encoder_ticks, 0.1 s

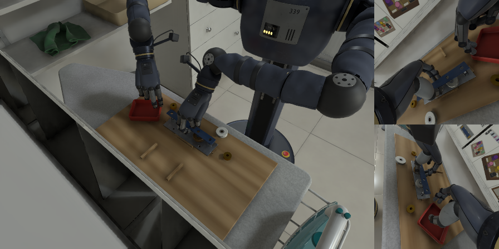R joints 94 85 -103 126 85 -46 1, 434 -285 969, -1 0 -100, 76 65 0, 40, tips 15 20 124, 24 74 126, 6 74 125, -10 40 66, -21 39 60. L joints 86 -1 -98 99 47 -85 95, 461 -139 941, 0 0 -100, -99 17 0, 20, tips 15 -30 124, 23 -65 125, 6 -65 124, -10 -42 56, -22 -41 51. Torso joints 703. Base. Camera 859 129 1536, -52 -36 -78, -52 85 -5
3123,3013,881,3478,3018,1521,2061,40,15,20,124,24,74,126,6,74,125,-10,40,66,-21,39,60,3022,2036,934,3177,2584,1079,3132,20,15,-30,124,23,-65,125,6,-65,124,-10,-42,56,-22,-41,51,703,0,0,2048

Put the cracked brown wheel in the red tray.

3123,3013,881,3478,3017,1521,2061,40,15,20,124,24,74,126,7,74,126,-10,40,66,-21,39,59,3025,2037,938,3181,2588,1075,3132,6,15,-37,122,23,-62,124,6,-62,123,-10,-41,56,-21,-41,51,703,0,0,2048
